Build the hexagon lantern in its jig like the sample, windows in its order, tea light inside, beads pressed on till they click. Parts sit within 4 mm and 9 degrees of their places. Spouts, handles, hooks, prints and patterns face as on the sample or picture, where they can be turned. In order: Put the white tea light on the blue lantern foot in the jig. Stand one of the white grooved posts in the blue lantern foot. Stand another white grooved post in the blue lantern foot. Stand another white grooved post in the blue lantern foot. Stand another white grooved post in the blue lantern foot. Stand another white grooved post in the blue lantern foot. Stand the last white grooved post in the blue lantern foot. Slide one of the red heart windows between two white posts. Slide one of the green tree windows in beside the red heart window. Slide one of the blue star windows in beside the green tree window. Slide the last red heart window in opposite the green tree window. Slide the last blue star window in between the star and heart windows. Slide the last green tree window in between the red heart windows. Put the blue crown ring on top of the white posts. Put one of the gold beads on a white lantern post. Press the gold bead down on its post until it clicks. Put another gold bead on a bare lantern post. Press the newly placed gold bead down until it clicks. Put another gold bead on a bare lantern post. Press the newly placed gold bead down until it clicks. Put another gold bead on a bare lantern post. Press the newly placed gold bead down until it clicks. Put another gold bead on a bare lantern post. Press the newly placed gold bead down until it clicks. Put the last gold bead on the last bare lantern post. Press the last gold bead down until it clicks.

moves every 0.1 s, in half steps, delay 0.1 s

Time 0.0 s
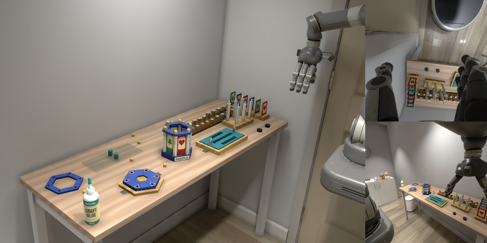C524 R652631667500600500440500420152t500408676i530590678m500590678r470590678e686545576

hold
B504500504
B515500514
B529501529
R492502501 B542502542
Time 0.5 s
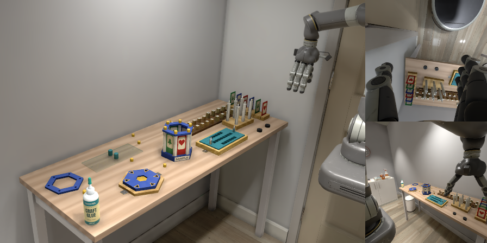C524 R646631669500600500442500418152t500408676i530590678m500590678r470590678e683544577

B551502550
B557503554
R498500500 B559503558
B557503555
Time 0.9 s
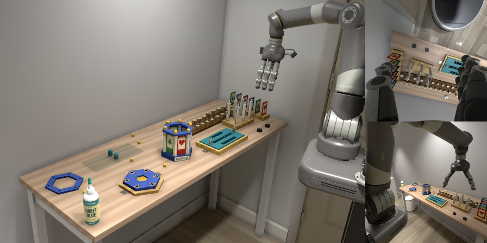C524 R599631673500600500458500409152t500408676i530590678m500590678r470590678e651544591

B551502550
B542502541
B530501530
R504498500 B516501516
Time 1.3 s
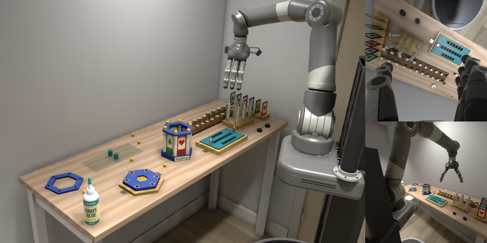C524 R567631671500600500470500405152t500408676i530590678m500590678r470590678e632545596

R508498501
hold
hold
hold
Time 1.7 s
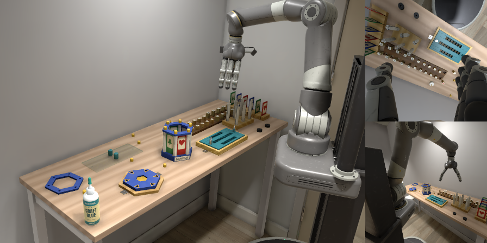C524 R564631671500600500471500404152t500408676i530590678m500590678r470590678e627544597

R500500500 B500500500
Ri500506497r500506497
Ri500517492r500517492
Ri500522488r500522488
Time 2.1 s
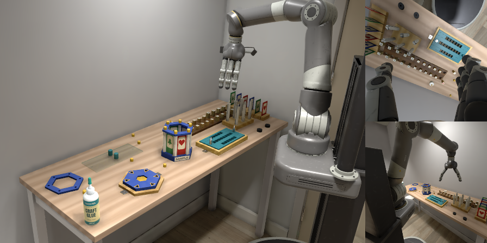C524 R564631671500600500471500404152t500408676i530593677m500590678r470593677e627544596

Ri500522487r500522487
Ri500517488r500517488
Ri500513490r500513490
hold
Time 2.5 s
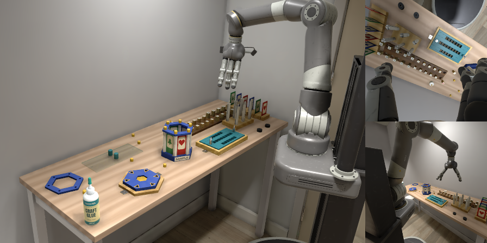C524 R564631671500600500471500404152t500407676i530620662m500590678r470620662e627544596

hold
R490502501t500504500m500496500
R480506502t500512500m500488500
R468516505
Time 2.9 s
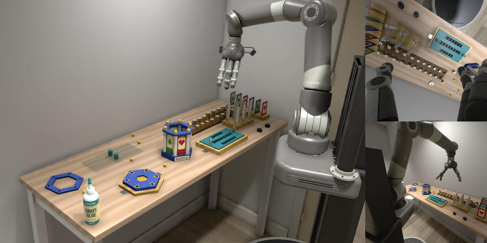C524 R563632671500600500471500404152t500410676i530624658m500587679r470624658e627545597

R458524506t500510499m500490499
R448534507t500508499m500490499
R442540508500500500500t500507500m500489500
R442544506t500507500m500488500
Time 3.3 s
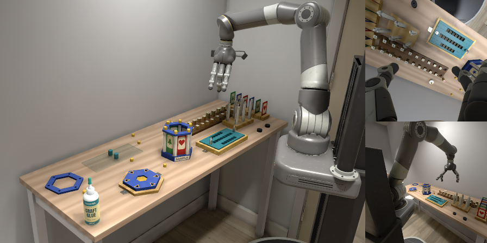C524 R553638672500600500471500404126t500423676i530624658m500572678r470624658e624548605

R442544506t500507500m500487500
R442544506t500507500m500488500
R442544506500502500500t500508500m500488500
R444546506500506500500t500508500m500488500
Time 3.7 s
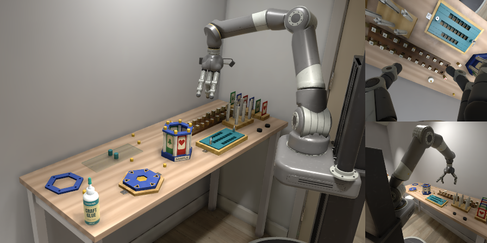C524 R540648674501600499471500404103t500431676i530624658m500557678r470624658e617554615

R442546506500508502500t500509499m500488495
R442546506502510502500t500509500m500488490e465534536
R444544504500514502500t500510500m500487483
R444544504500516502500t500510500m500490487
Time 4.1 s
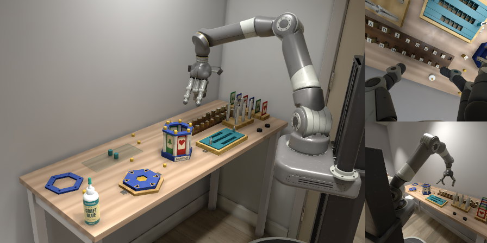C524 R527658675501600499464499407077t500440676i530624658m500541671r470624658e609562624

R444546506502518502500t500510500m500496493
R444546506502518502500t500511494m500498498
R444546504500520500500t500512489
R444546504500520500500t500512485
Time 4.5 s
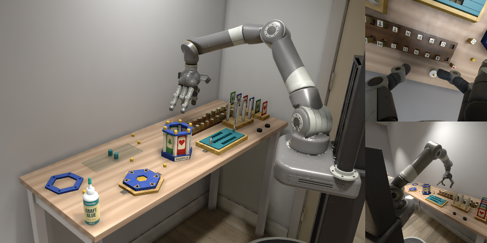C524 R515668676500600499451499413057t500453673i530624658m500533660r470624658e599570629

R444548504500522502500t500510489m500499500
R444546504502522502500t500507499i500499501m500492497r500499501
R446544503502522502500t500495505i500501499m500500499r500501499
R450540503502518502500t500498500m500502500
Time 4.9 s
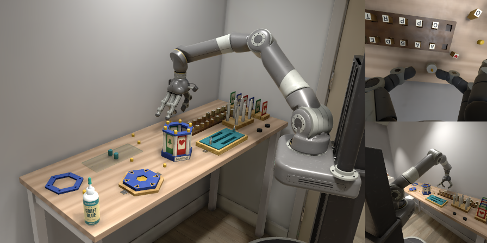C524 R503679677500600499437499423041t500465662i530624658m500529659r470624658e587580632

R460536504500514502500t500501494i500501499
R472528503500508502500t500504497i500499500m500494499r500499500
R484520502t500500499i500501499m500500501r500501499
R494508501t500501498m500497499
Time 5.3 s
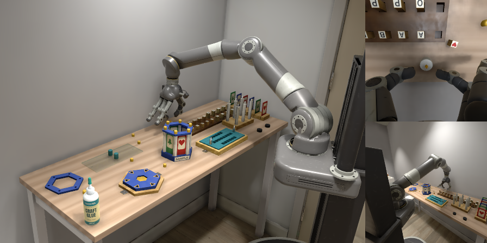C524 R495686677500600498430499429041t500465660i530621660m500529659r470621660e579589633

Ri500503497m500504501r500503497
Ri500504496r500504496
Ri500504496m500503501r500504496
R500502500i500503497r500503497
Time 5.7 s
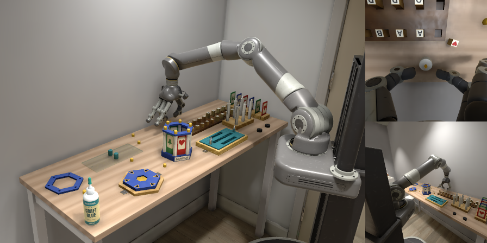C524 R494687677499600499430499429043t500465658i530621661m500532660r470621660e578589633

R500512498
R502524498e503512508
R500528498i500503497r500503497e503514510
R500528500
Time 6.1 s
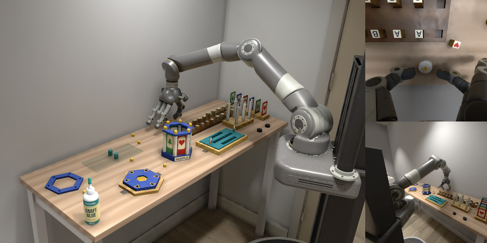C524 R494690677499600499430499429044t500466658i530619662m500532660r470620662e578591634

R500524500i500503497r500503497
R502520500i500503497r500503497
R502510500502500500500i500503497r500506494
Ri500503497
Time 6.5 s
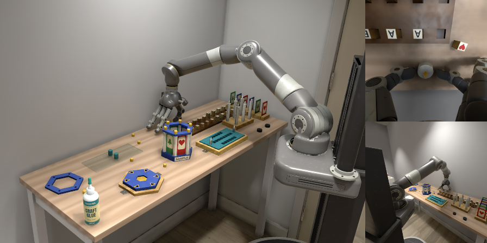C524 R495695677499600499430499429044t500466658i530617664m500532660r470617663e578593635

Ri500504496
Rt500505500i500509492m500496500
R500500500t500513500i500509492m500488500
Rt500513500m500488500
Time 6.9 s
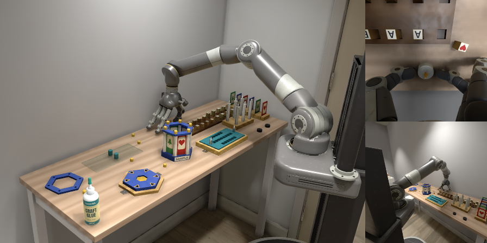C524 R495695677499600500430499429040t500468658i530618663m500531660r470619662e578593635

Rt500501500m500499500
Rt500499498i500504497m500497497r500504496
Rt500501497i500499500m500493495r500501500
Rt500504497i500495504m500491495r500496503
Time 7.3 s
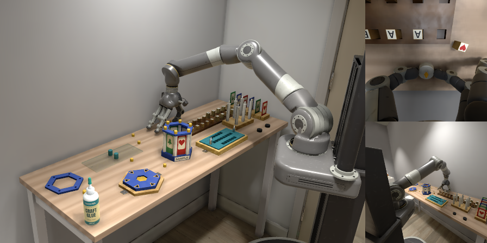C524 R495695677499600500430499429030t500472658i530621660m500526660r470618662e578593635

Ri500492506m500493497r500494505
Rt500506498i500492506m500492498r500492506
Ri500492506r500492505
Ri500492505r500494504
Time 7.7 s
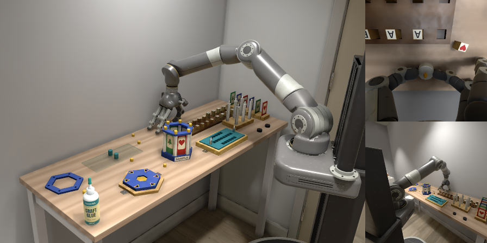C524 R495695677499600500430499429028t500472657i530612667m500524659r470612668e578593635

R500498500t500506498i500492505r500494503
R500492500r500493504
R500480500i500494503m500491497
R498454496r500494503
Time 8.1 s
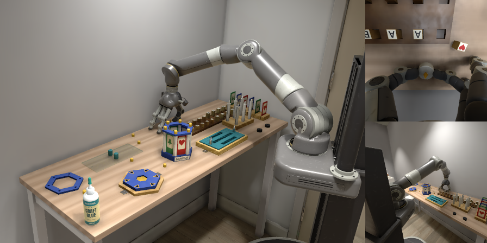C524 R495694677499600500430499429028t500473658i530604672m500524659r470603672e578592635

R495430486i500496502
R491418467i500495502r500496502
R487418449r500496502
R481428432
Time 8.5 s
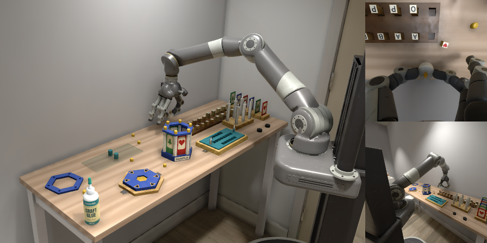C524 R493677671499600500430499429028t500473658i530597675m500524659r470597675e579582629

R480440418i500497501e505460467
R479454410
R480464405
R480470402498500500500
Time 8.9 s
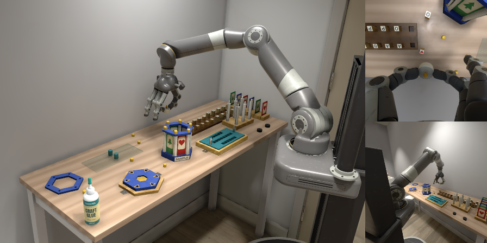C524 R489667654499600500430499429028t500473658i530594676m500524659r470596676e580575624

R480476400
R482480399
R482484399
R482488397
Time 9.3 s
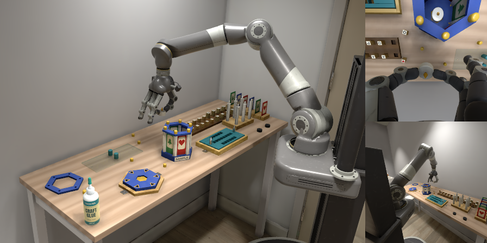C524 R484662632499600500430499429028t500473658i530594676m500524659r470596676e579568615

R484492397e489488471
R484494397e487490473
R484496399e485490469
R483498395e483492468
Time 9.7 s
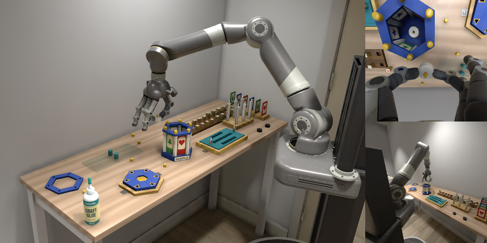C524 R481660609499600500430499429028t500473658i530594676m500524659r470596676e577565608

R486502397e481496468
R486506399e477498468
R486510397e475502468
R484514397e471506469
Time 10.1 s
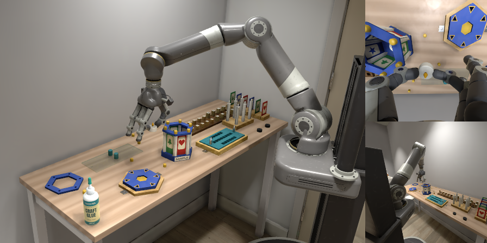C524 R477661586499600500430499429028t500473658i530594676m500524659r470596676e573563600

R486518399e469510469
R486524401
R486532403
R485544409
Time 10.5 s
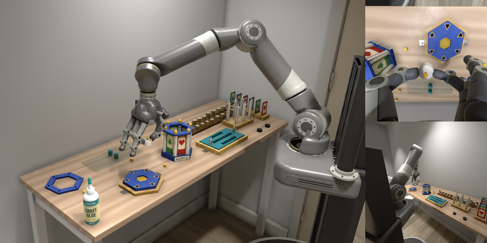C524 R474665564499600500430499429028t500473658i530594676m500524659r470596676e566566593

R486558419
R488572437
R493578454
R498566476e472532499
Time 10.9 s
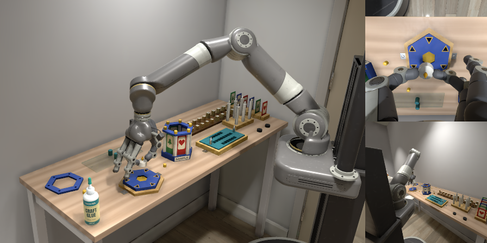C524 R471679547500600500430499429028t500473658i530594676m500524659r470596676e556572586

R499544492
R500520498
R500506500t500506497m500492498r500499500
R500500500500500500500
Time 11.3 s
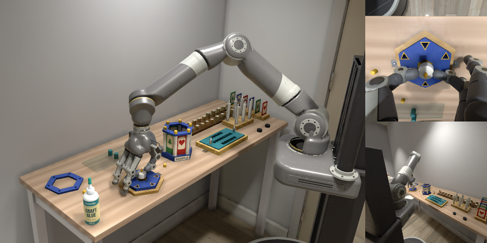C524 R471688545499600499430499429028t500473658i530594676m500524659r470595676e552577585

hold
hold
R500504502500500498500
R500510502502500496500
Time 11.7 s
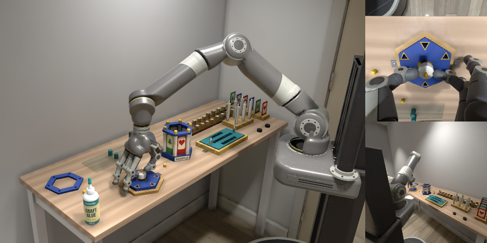C524 R471688545500600499430499429028t500473657i530594676m500524660r470595676e552577585

R500516502502500496500
R502516502
R500510502
hold
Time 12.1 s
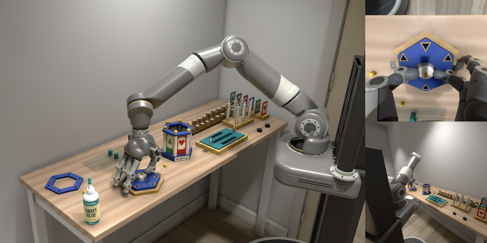C524 R471691546502600500430501429028t500473657i530594676m500524660r470595676e550579585

R500500500
hold
Rt500505498m500493497
Rt500502499m500498499
Rt500499500m500501500
Rt500498500m500502500
Rt500496500m500503500
Rt500495500m500504500
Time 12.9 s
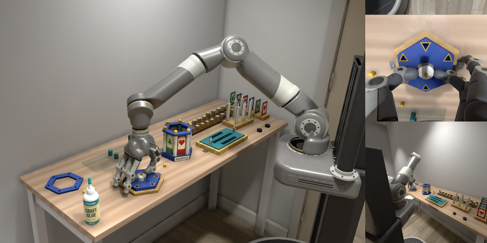C524 R471691546502600500430501429033t500471657i530594676m500527660r470595676e550579585

Rt500493500i500514493m500506500r500515492
Rt500495501i500517491r500517491
Ri500520488r500517490
Ri500518488r500516489
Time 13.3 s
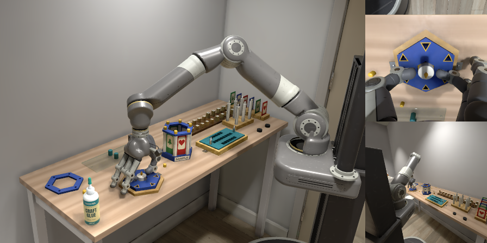C524 R471691546502600500430501429043t500466658i530608670m500532660r470608669e550579585

Ri500513490r500513490
Ri500508493r500509492
Rt500501500
Rr500505496
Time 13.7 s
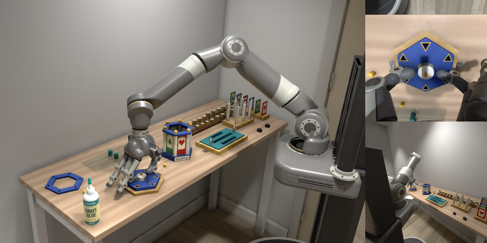C524 R471691546502600500430501429045t500465658i530623658m500533660r470620661e550579585

Rr500505496
R500498500i500501500
R500484500
R500470500
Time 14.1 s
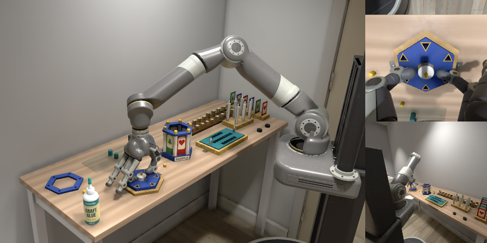C524 R471690546502600500430501429044t500465658i530625657m500533660r470624658e550579585

R500464500
R500470500
R500482500
hold
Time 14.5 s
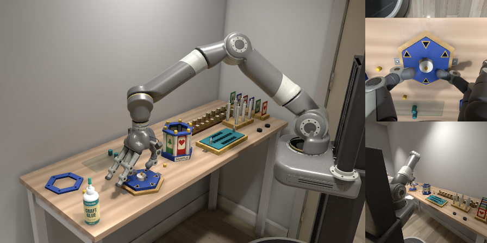C524 R471684546502600500430501429044t500465658i530625657m500533660r470624657e552576584

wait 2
Rt500498502m500502502
Rt500487512m500514511
Rt500467520m500535519
Rt500451516m500543516
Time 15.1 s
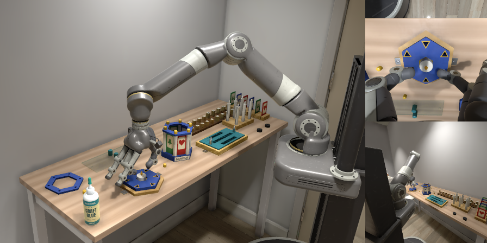C524 R471684546502600500430501429052t500462662i530625657m500537664r470624657e552576584

Rt500456506m500536506
Rm500524499
Rt500488497
hold
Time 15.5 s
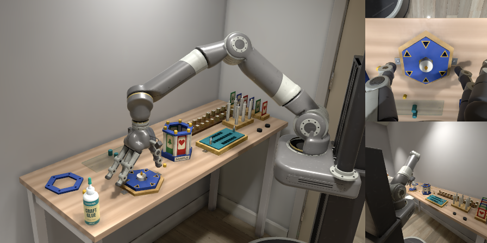C524 R471684546502600500430501429149t500412677i530625657m500584679r470624657e552576584

hold
R502480504500502500500t500507500m500491500
R509456511500508500500t500511500m500488500
R523436528500514502500t500511500m500489500
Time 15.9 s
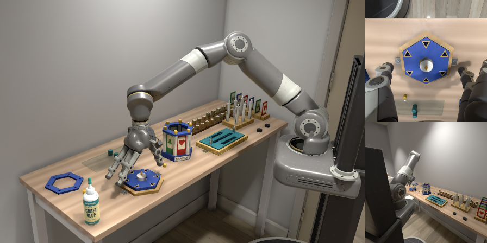C524 R471682546502600500430501429152t500410676i530625657m500588678r470624657e553575584

R537428545500518502500t500509499m500489499
R548434559500522502500t500507499m500489499e569444527
R555444569500524502500t500506500m500489500
R560456574500524502500t500506500m500488500
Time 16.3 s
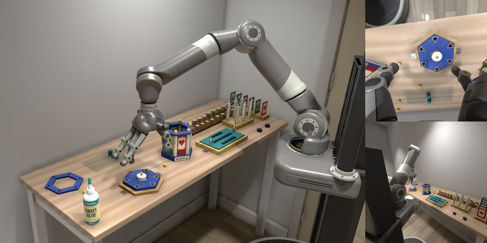C524 R478668555500600500421500439125t500423676i530625657m500571678r470624657e565564588

R562462576498522500500t500507500m500487501
R562468578498522500500t500508499m500488500
R563474582500522500500t500509500m500488500
R564476580500520500500t500509500m500489500
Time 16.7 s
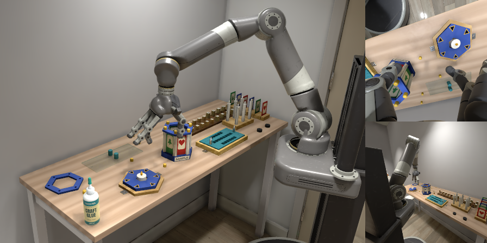C524 R492659572497600500411497454103t500431676i530625657m500557678r470624657e583553591

R564478580500520500500t500509500m500488500
R567482582500520500500t500509500m500488500
R565486582500518500500t500510500m500488500
R565488582500518500500t500510500m500488500
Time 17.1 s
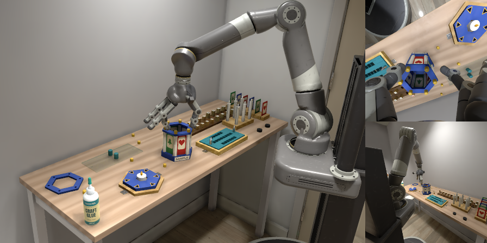C524 R506654590496600500405496468079t500440676i530625657m500543678r470624657e599545587

R565490582500516500500t500510500m500488500
R565490582500516500500t500511500m500489500
R567492582500516500500t500512500m500494500
R567494584498514500500t500512500m500496500
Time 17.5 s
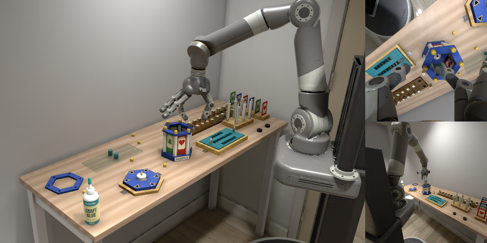C524 R520652608495600500402495481054t500451676i530625657m500529678r470624657e610541581

R565496584498514500500t500512500
R565498582500512500500t500513500
R567498582502512500500t500502499m500498499
R567498582500512500500t500503499i500499501m500494498r500499501e517502512
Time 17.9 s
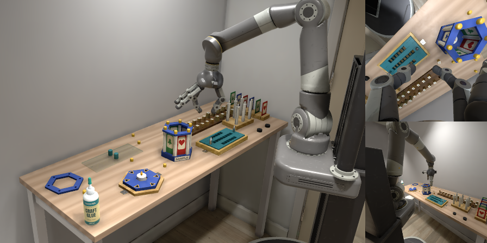C524 R535651626494600499401493491036t500465676i530625657m500525678r470624657e615540578

R565502584500510500500t500504500i500500499m500500499r500500499
R565504584t500505500m500502501
R565504582500504498500t500505500m500503501
R565506582t500501500i500503498m500498500r500503497
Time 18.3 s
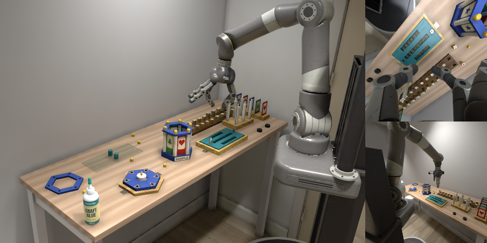C524 R549651644493600499400493498030t500470676i530622660m500523677r470622660e618541582

R565508584t500505499i500502498m500492498r500502498
R565510582t500502500i500504496m500498500r500505496
R564512580502500500500m500503501
R562516580
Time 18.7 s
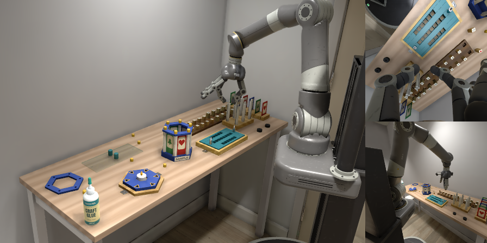C524 R566653665493600499400493499023t500473676i530623658m500520677r470620661e621543593

R558518575r500504496
R544520554e516516541
R527518533e513512529
R512510515r500504496
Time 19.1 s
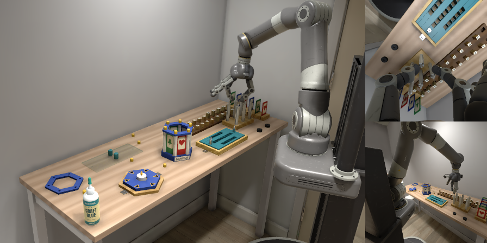C524 R576657678493600499400493499027t500473676i530625657m500524678r470622659e624546600

hold
Rr500503497
Rr500504496
R500502500r500503497
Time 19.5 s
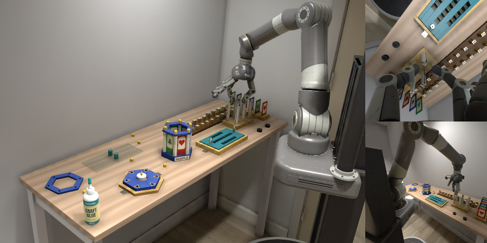C524 R577658680493600500400493499027t500473676i530625657m500524678r470622660e625547602

R500514500
R500528498
R500534498
R500534500r500503497
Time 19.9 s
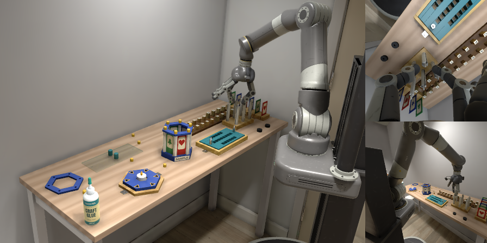C524 R577661680494600500400494499027t500473676i530625657m500524678r470621660e624547603

R502532500
R500528498
R500522498r500503497
R500518500
